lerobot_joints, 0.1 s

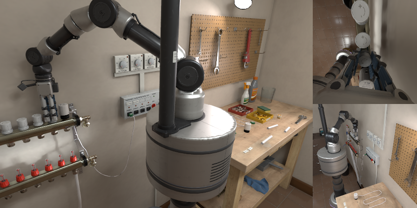R joints -44 50 75 0 55 152, 450 405 317, 0 0 -100, 95 -31 0, 32. Torso joints 307. Camera -477 547 689, 73 -58 -36, -62 -79 2
{"j1.pos": -44.0, "j2.pos": 49.9, "j3.pos": 74.9, "j4.pos": -0.2, "j5.pos": 55.0, "j6.pos": 151.9, "grip.pos": 27, "t1.pos": 307.1}

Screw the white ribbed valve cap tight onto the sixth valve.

{"j1.pos": -44.0, "j2.pos": 49.8, "j3.pos": 75.2, "j4.pos": -0.2, "j5.pos": 54.9, "j6.pos": 167.4, "grip.pos": 25, "t1.pos": 307.1}
